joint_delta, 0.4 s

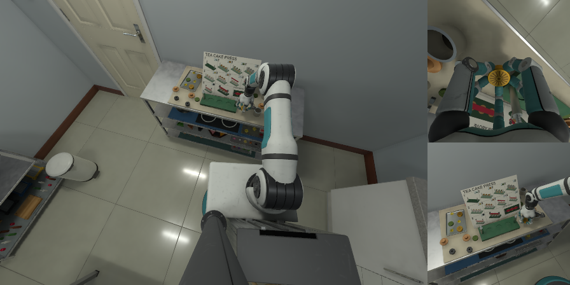R joints 0 68 71 0 41 -61, 698 1 70, 0 0 -100, 48 88 0, 39, tips 0 -26 146, 25 -8 146, 17 23 146, -17 24 146, -26 -8 146. Torso joints 839. Base. Camera 3 190 962, 40 2 -92, 6 -100 0

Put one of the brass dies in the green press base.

R491452537502510676485t500516493i480506490m486482489r513481489l521507489
